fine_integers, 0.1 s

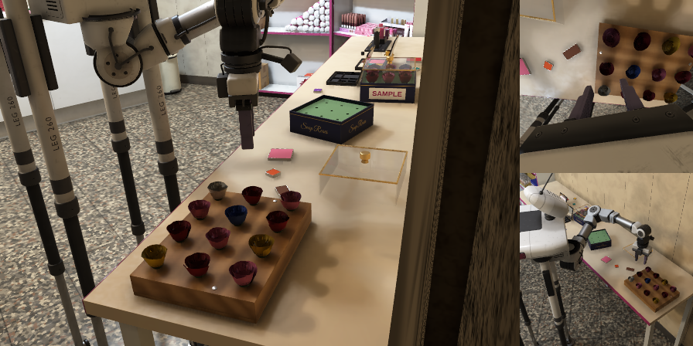R 674 -2 180, -1 0 -100, 71 -71 -1, 48. Base. Camera 1292 -541 510, -66 60 -44, 69 72 -6
67399,-217,18027,-28983,-11998,54,4833,0,0,0

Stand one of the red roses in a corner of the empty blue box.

68213,-905,15621,-28561,-13212,-89,4833,-2,-1,0
